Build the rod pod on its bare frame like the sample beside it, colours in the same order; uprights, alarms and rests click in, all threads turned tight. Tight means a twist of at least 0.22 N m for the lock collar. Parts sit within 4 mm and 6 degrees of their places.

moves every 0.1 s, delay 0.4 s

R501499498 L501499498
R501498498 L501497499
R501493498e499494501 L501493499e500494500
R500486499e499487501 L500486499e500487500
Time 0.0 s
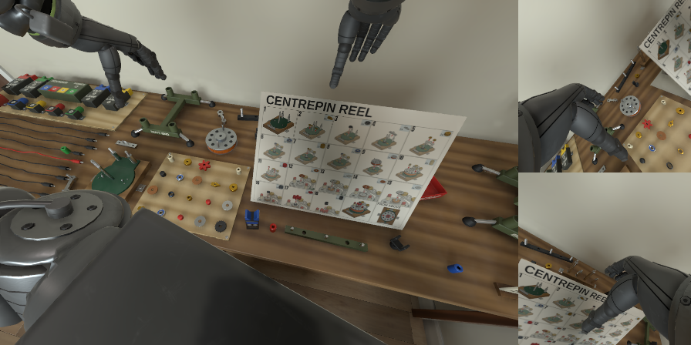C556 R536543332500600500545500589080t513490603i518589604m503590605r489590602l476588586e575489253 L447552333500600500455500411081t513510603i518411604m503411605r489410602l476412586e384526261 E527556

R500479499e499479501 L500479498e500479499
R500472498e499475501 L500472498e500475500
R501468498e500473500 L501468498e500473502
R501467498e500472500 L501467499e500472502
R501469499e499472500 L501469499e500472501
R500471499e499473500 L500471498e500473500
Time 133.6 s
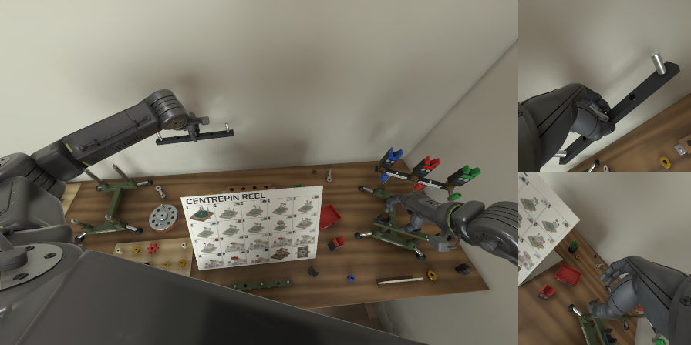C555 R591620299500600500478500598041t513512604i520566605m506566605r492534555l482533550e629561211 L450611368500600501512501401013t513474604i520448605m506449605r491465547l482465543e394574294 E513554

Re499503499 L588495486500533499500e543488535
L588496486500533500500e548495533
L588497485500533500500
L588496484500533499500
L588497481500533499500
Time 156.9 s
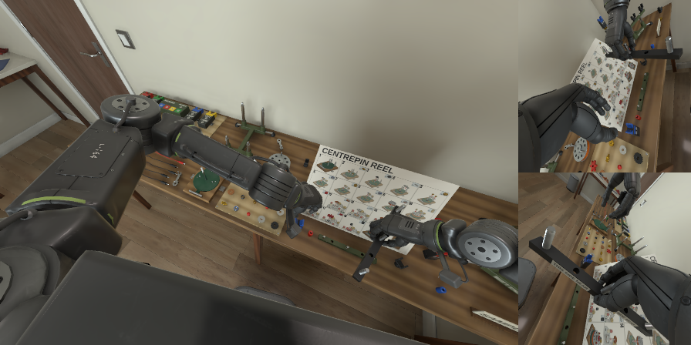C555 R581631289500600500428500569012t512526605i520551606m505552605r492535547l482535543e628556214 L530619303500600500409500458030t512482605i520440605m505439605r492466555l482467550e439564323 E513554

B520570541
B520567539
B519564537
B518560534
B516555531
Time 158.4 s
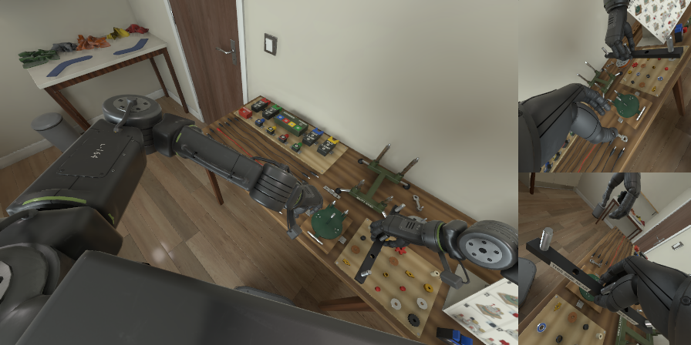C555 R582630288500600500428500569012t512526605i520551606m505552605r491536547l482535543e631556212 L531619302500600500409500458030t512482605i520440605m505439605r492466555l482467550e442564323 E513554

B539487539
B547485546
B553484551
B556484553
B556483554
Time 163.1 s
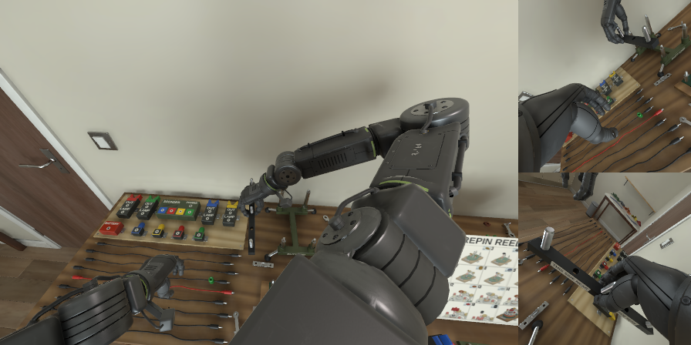C543 R497625341500600500400500506012t512527604i519551606m505552605r491536547l482535543e584545328 L453623288500600500494500400030t512482605i520440605m505439605r492466555l482467550e392568218 E451543

R540507541501544500500
R542517538501544500500
R544528535501544500500
R546538532501543500500
R546544530501542500500
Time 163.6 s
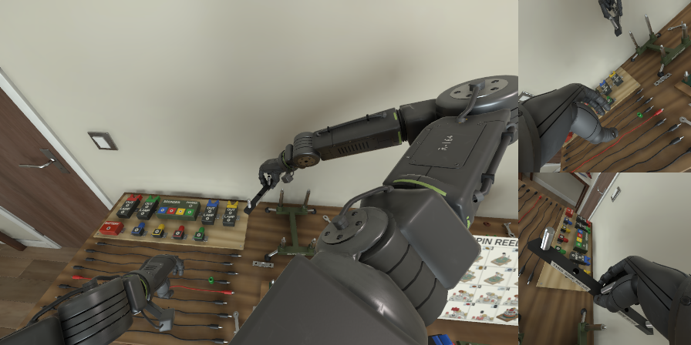C543 R511617363499600499422500562012t512527604i519551606m505552605r491536547l482535543e589536321 L452623288500600500494500400030t512482605i520440605m505439605r492466555l482467550e392568218 E451543

R544545527501540500500
R535542520500532500500
R524535513500522499500
R513523506500512499500
hold
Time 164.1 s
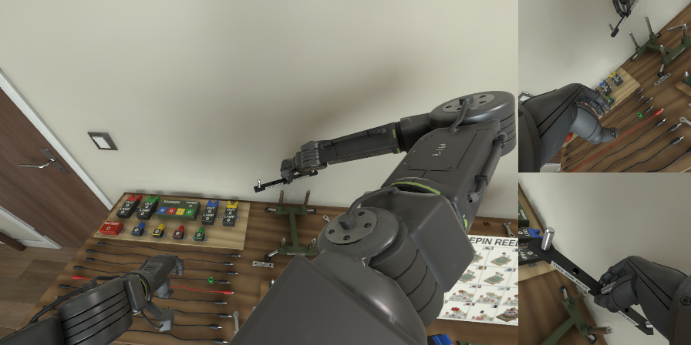C543 R529629378498600500472499596012t512527604i519551606m505552605r491536547l482535543e589543322 L452623288500600500494500400030t512482605i520440605m505439605r492466555l482467550e392568218 E451543

hold
hold
hold
R500499498
R500500498501501500500
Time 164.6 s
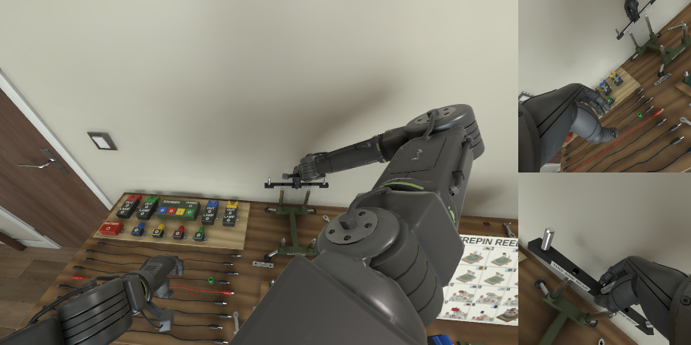C543 R539642384498600500503500600012t512527604i519551606m505552605r491536547l482535543e586549326 L452623288500600500494500400030t512482605i520440605m505439605r492466555l482467550e392568218 E451543

R501502498
R501503498501501501500
R501504497501501501500
R500504497501501501500
R500505498
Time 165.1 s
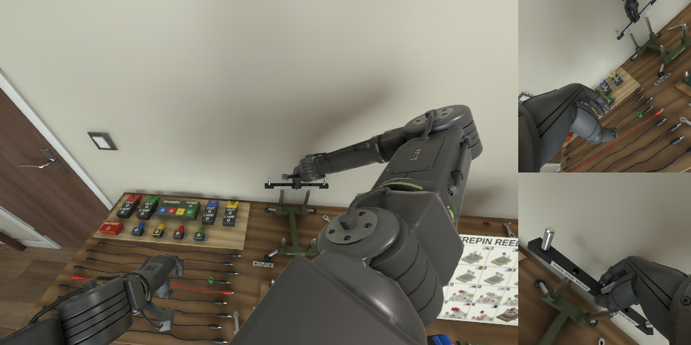C543 R539643384499600501503499600012t512527604i519551606m505552605r491536547l482535543e586550327 L452623288500600500494500400030t512482605i520440605m505439605r492466555l482467550e392568218 E451543

R500505498
R500505499
R500505498
R500505498
R500505498
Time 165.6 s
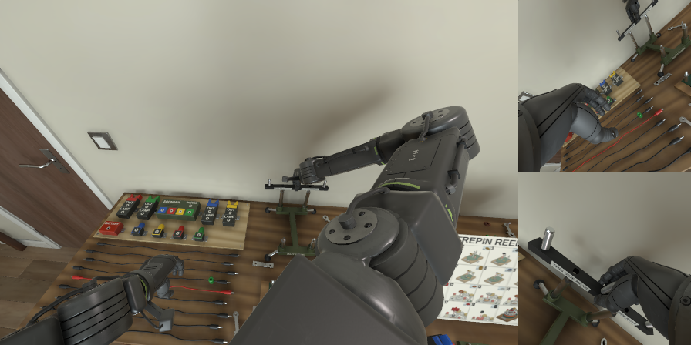C543 R539645384497600502505498600012t512527604i519551606m505552605r491536547l482535543e585551327 L452623288500600500494500400030t512482605i520440605m505439605r492466555l482467550e392568218 E451543

R500505498
R500505498
R500505498
R500504498
hold
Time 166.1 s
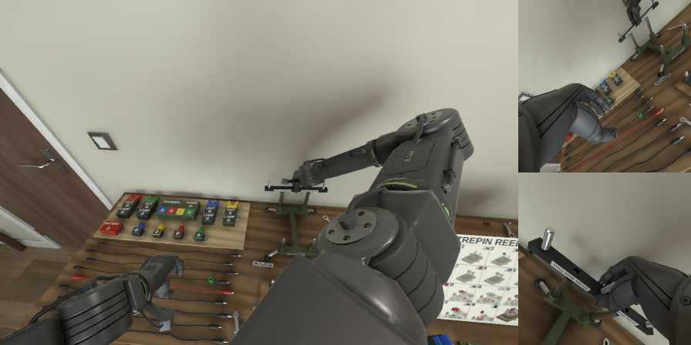C543 R539648384497600502505498600012t512527604i519551606m505552605r491536547l482535543e585552328 L452623288500600500494500400030t512482605i520440605m505439605r492466555l482467550e392568218 E451543

hold
R500498499
hold
hold
hold
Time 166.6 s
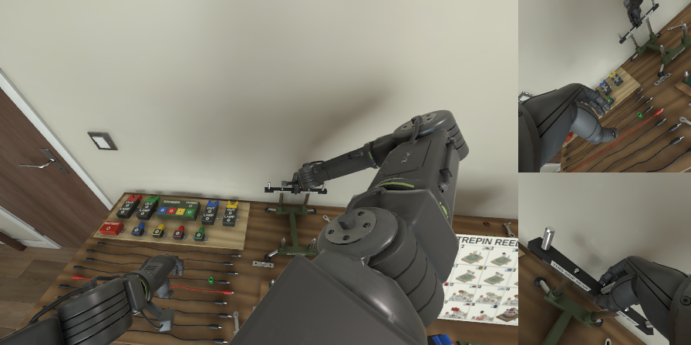C543 R539650384497600502505498600012t512527604i519551606m505552605r491536547l482535543e584553329 L452623288500600500494500400030t512482605i520440605m505439605r492466555l482467550e392568218 E451543

hold
hold
R500499498t502515496i499490497m500494498
R501499498501499500500t500503500i500498500m500499500
Rt500499500i500501500m500501500
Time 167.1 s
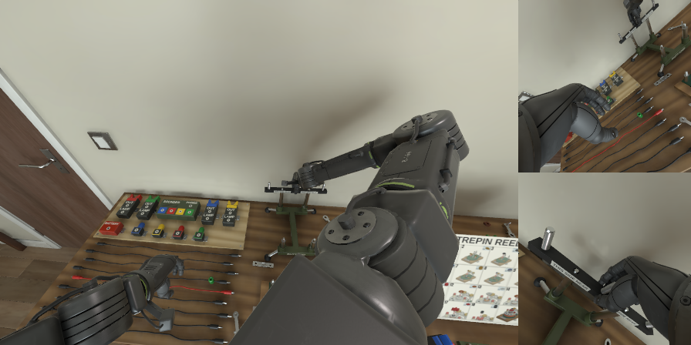C543 R539649384497600502505498600012t512527604i519551606m505552605r491536547l482535543e584553329 L452623288500600500494500400030t512482605i520440605m505439605r492466555l482467550e392568218 E451543

R501500498500500500500i499502500m500502500
R500500499500501500500t500499499i499502499m500502499
R500498499t500498500i500502500m500502500
R500489498t500493500i500507500m500507500r500499502l500499502
R500477498m500506500r501497503l500499503
R501464497r500499505l501498504
R501458497i501502499r500499503l500500503
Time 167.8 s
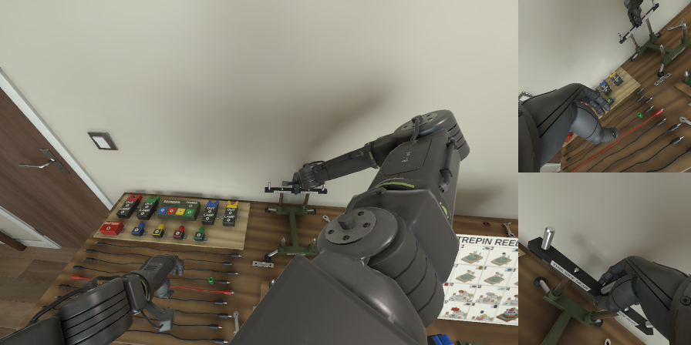C543 R539649384497600502505498600017t512524605i519554606m505554605r491536547l482535543e584553329 L452623288500600500494500400030t512482605i520440605m505439605r492466555l482467550e392568218 E451543

R501466497r500500502l500500501
Rr500500502l500500501
Rl500500501
Rr500500502
Rr500500502l500500501
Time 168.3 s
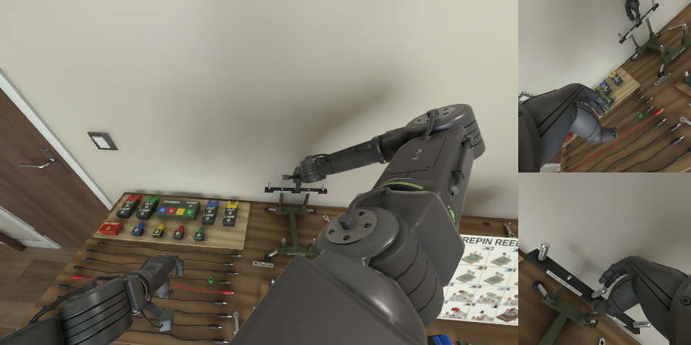C543 R539640384497600503505498600030t512518605i519561606m505561605r491534552l482534547e587548326 L452623288500600500494500400030t512482605i520440605m505439605r492466555l482467550e392568218 E451543

hold
Rl501499502 E508507
E528522
E551540
E561547
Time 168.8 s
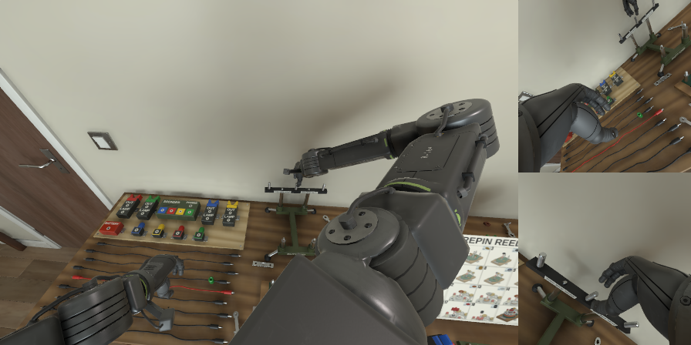C543 R539636384497600502505498600031t512517605i520561605m505561605r492534554l481534548e588546324 L452623288500600500494500400030t512482605i520440605m505439605r492466555l482467550e392568218 E451543

E549538
hold
hold
hold
hold
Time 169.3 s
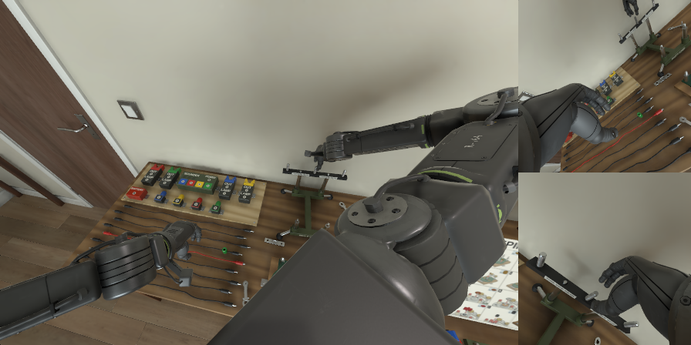C550 R563633377498600503521498598031t512517605i520561605m505561605r492534555l482533550e602543311 L462620297500600500479500402030t512482605i520440605m505439605r492466555l482467550e392565237 E460550

hold
hold
L490490496500499500500
L479479494500497500500
L466465491500495500500
L457456489500493500500
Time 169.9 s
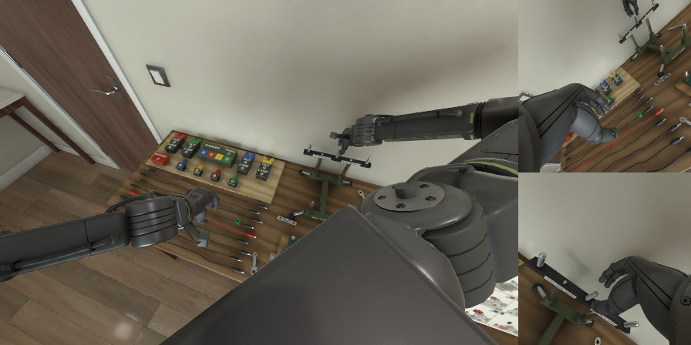C555 R577632371498600503530498595031t512517605i520561605m505561605r492534555l482533550e609542302 L469619301500600500469500405030t512482605i520440605m505439605r492466555l482467550e393564249 E466554

L452451488500492500500
Re500501500 L451450488500492500500e479464453
L456455489500493500500e484467456
L464463491500495500500e489474463
L477476494499497500500e494484477
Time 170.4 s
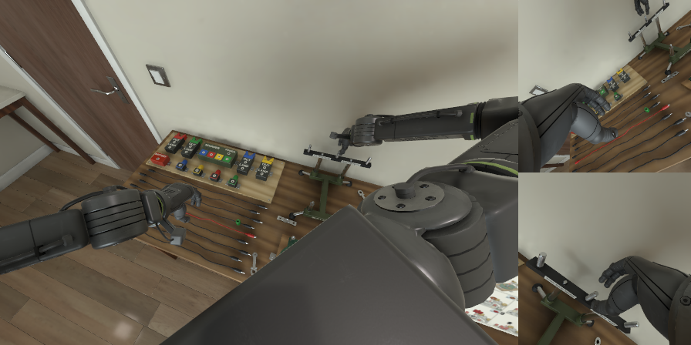C555 R577632371498600503530498595031t512517605i520561605m505561605r492534555l482533550e609542301 L458608299500600500475500403030t512482605i520440605m505439605r492466555l482467550e387557241 E466554

L488487496e497493488
hold
hold
hold
hold
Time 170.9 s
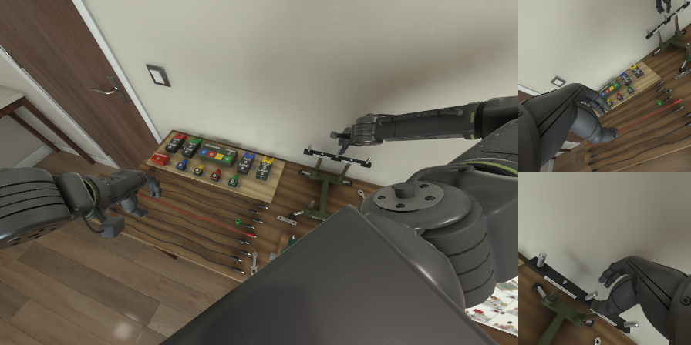C555 R577631372498600503530498595031t512517605i520561605m505561605r492534555l482533550e610542302 L443592296500600500483500402030t512482605i520440605m505439605r492466555l482467550e381545225 E466554

L500500498
hold
L500501498
hold
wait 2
R500485498t501503500i500498500m500498500
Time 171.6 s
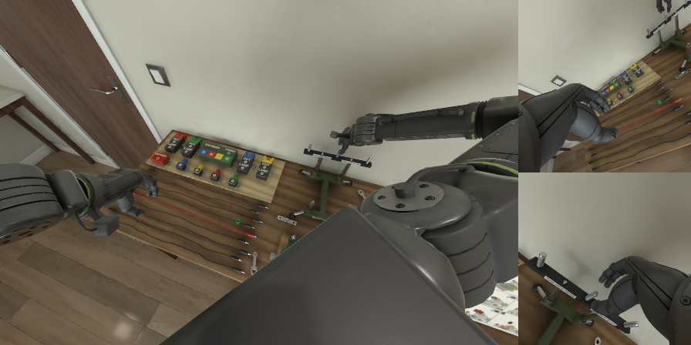C555 R577631372498600503530498595031t512517605i520561605m505561605r492534555l482533550e610542302 L443591296500600499483499402030t512482605i520440605m505439605r492466555l482467550e381544224 E466554

R500469499t501505500i500496500m500496500
R500452499t500501500i500501500m500499500 L499499498
R500444498t500507498i499497499m500497499l500500499
R500444498t500501500i500498500m500499500l500500499
R500451498t500506499m500497500
R500467499t501513496i500495499m500494498r500500498l500500498
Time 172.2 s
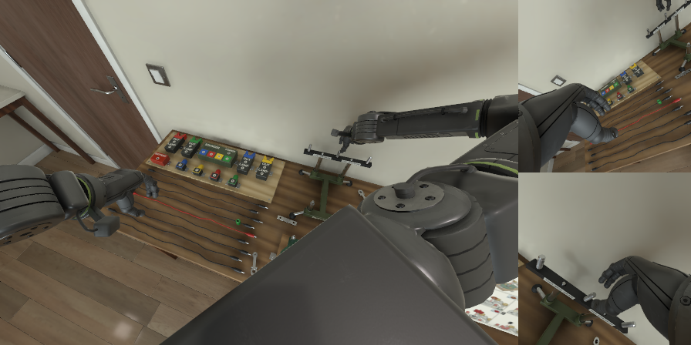C555 R577628372498600503530498595026t513520605i520559605m505559605r492534555l482533550e610540300 L443592296500600499483499402030t512482605i520440605m505439605r492466555l482467550e381544223 E466554

Rt500498500i500499500m500500501r500500501l500500501
Rm500502501r500500501
Ri500502501
R500499498
Rt500499501
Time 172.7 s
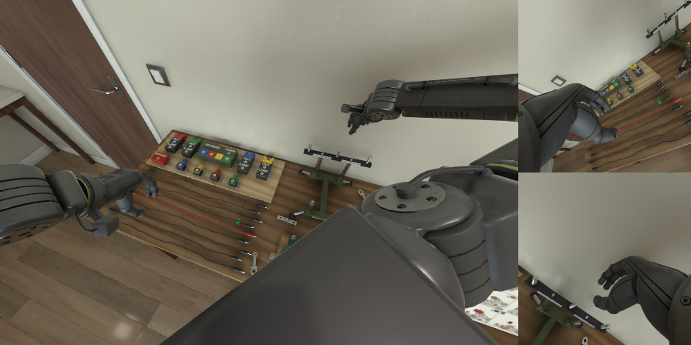C555 R577607372498600503530497595015t513528603i520556605m505555604r492534555l482533549e612531293 L442592296500600499483499402030t512482605i520440605m505439605r492466555l482467550e381544224 E466554

R499500497
R497504497498498499500
R492511495496494498500e500509507
R486521492492488496500e500514511
R479532487488482494500e499521516
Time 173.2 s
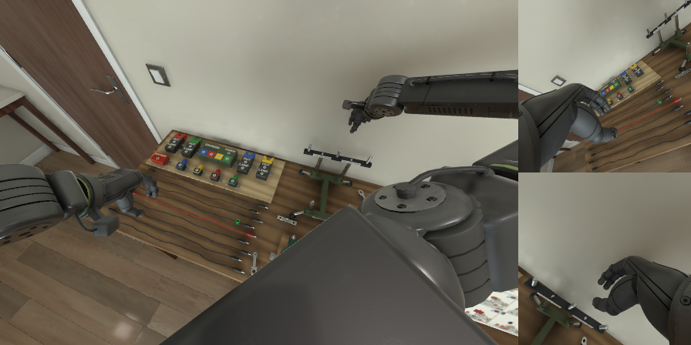C555 R577606372498600503530498595022t513522604i520557605m505557605r492534556l482533550e612531292 L442592296500600499483499402030t512482605i520440605m505439605r492466555l482467550e381544223 E466554

R471542482484476492500e496526522
R463549476481469491500e491531529
R455554470479462490500e487534533
R449557464477455489500e482538538
R443559458476447489500
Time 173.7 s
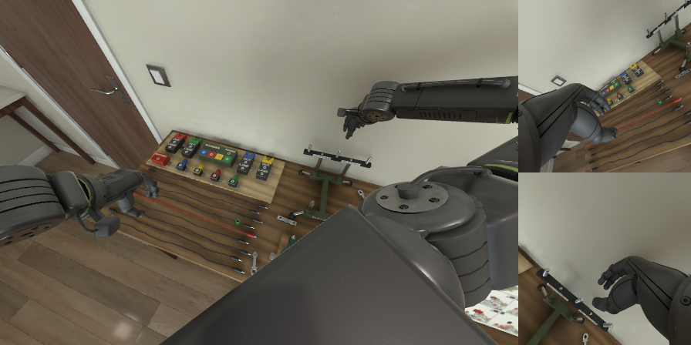C555 R574613370502600496520504598022t512522605i520557605m505557605r492534556l482533550e612535295 L442592296500600499483499402030t512482605i520440605m505439605r492466555l482467550e381545224 E466554

R439559451475439490500
R436556445475432491500e462547542
R435551441476426493500e453546542
R435544438477420495500e444542542
R436538436477415497500e437540539
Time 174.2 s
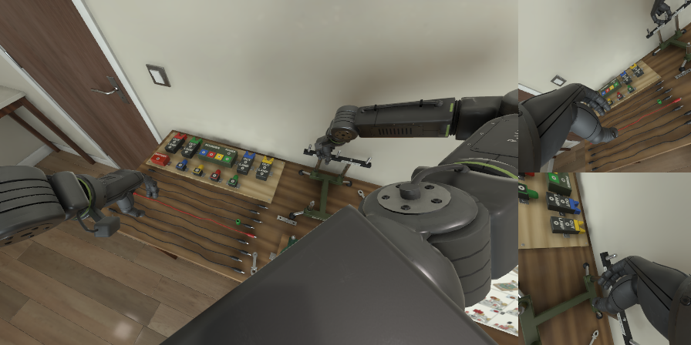C555 R557635357526593474470534589022t512522605i520557605m505557605r492534556l482533550e606549308 L442592296500600499483499402030t512482605i520440605m505439605r492466555l482467550e381545223 E466554

R440533435477411499500e430537535
R444527436477409501500e425533530
R449523438477408503500e420527525
R455518441477409504500e419523518
R461514444477411505500e419517512
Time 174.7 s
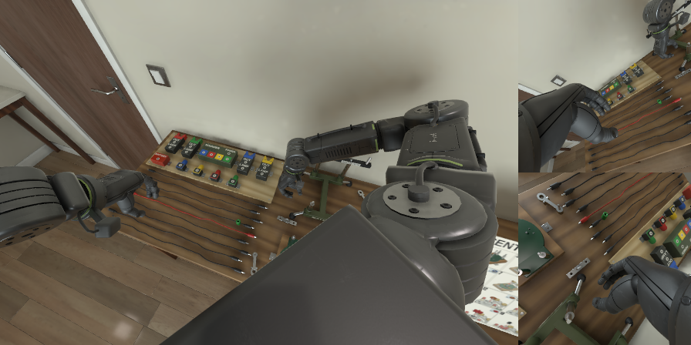C555 R532656334558581491420559506022t512522605i520557605m505557605r492534556l482533550e587568325 L442592296500600499483499402030t512482605i520440605m505439605r492466555l482467550e381545223 E466554

R466511448477414504500e420512506
R472508453476418503500e422507500
R478506458477422501500e426503495
R483505463478428500500e432500491
R487504468479435499500e439499488
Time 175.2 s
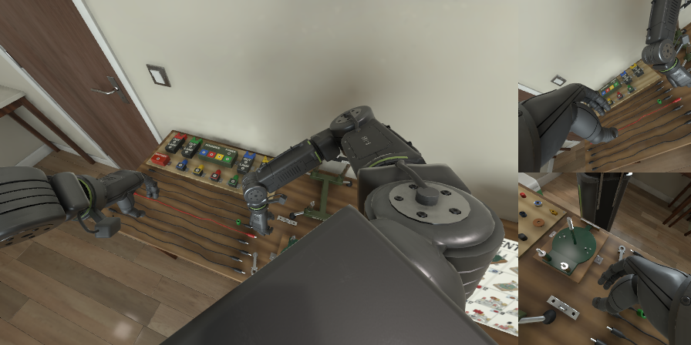C555 R510666310538586533481542411022t512522605i520557605m505557605r492534556l482533550e555579335 L443592295500600499483499402030t512482605i520440605m505439605r492466555l482467550e381544223 E466554

R491502474481443497500e446496487
R494501478483450496500e453495486
R497500483486458496500e461495487
R498500487489466496500e469496488
R499499491491475496500e477497490
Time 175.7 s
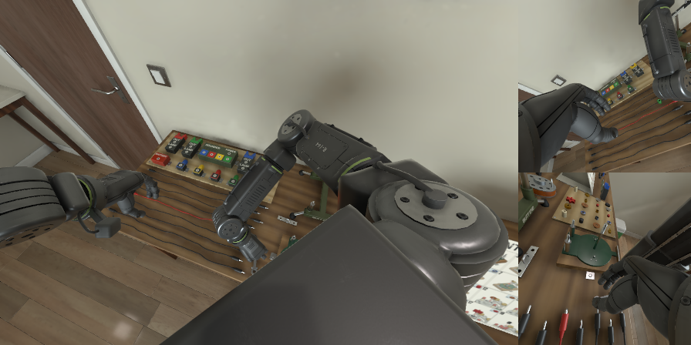C555 R500669293501597523575515436022t512522605i520557605m505557605r492534556l482533550e526581333 L443592295500600499483499402030t512482605i520440605m505439605r492466555l482467550e381545223 E466554

R500499494494483497500e485497493
hold
hold
hold
hold
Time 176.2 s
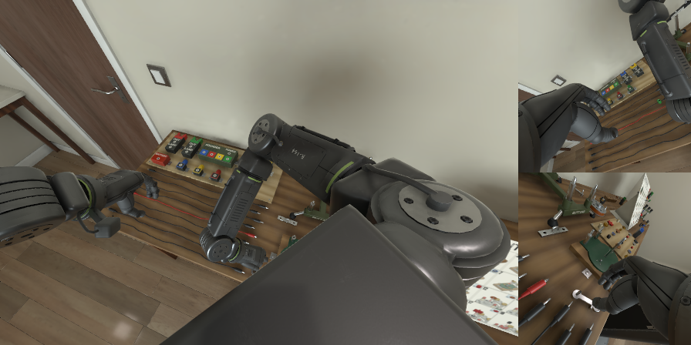C555 R498670286499600503599502487022t512522605i520557605m505557605r492534556l482533550e510579328 L443592296500600500483500402030t512482605i520440605m505439605r492466555l482467550e381544224 E466554

hold
hold
R502500500
hold
hold
R502500500
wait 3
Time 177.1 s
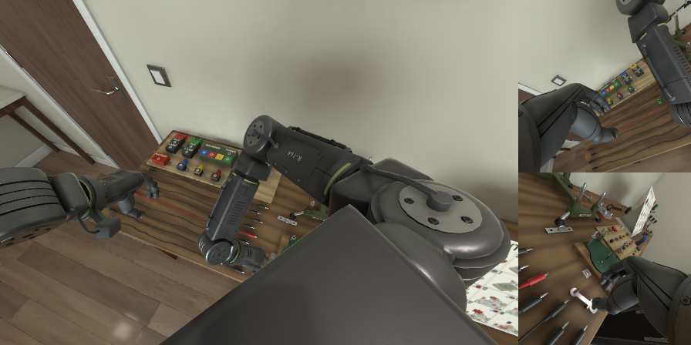C555 R498670285500600500600500495022t512522605i520557605m505557605r492534556l482533550e508579327 L443592296500600500483500402030t512482605i520440605m505439605r492466555l482467550e381545223 E466554

R501512499
R501522499500499500500
R501522499
R501513500
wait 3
R501513499500501500500
